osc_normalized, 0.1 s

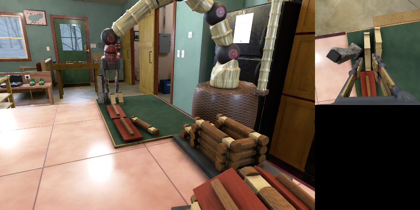R 551 -405 102, -11 -21 -97, -90 44 1, 32. Camera 1075 524 331, -66 -69 -30, -73 68 1

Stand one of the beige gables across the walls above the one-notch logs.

[0.000, -0.001, -0.006, 0.000, 0.000, 0.000, 0.51]
